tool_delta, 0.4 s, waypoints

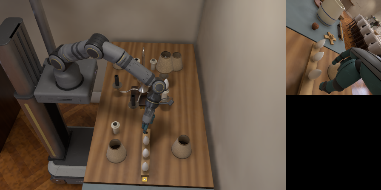R 31 1006 668, 0 100 1, -50 0 -87, 35, tips 12 7 105, 13 72 105, 6 37 62. Base. Camera 1165, 0 76 65, 100 -1 0

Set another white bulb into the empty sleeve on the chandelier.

R502521529499501503501t500500500i500500500m500500500 B500500500
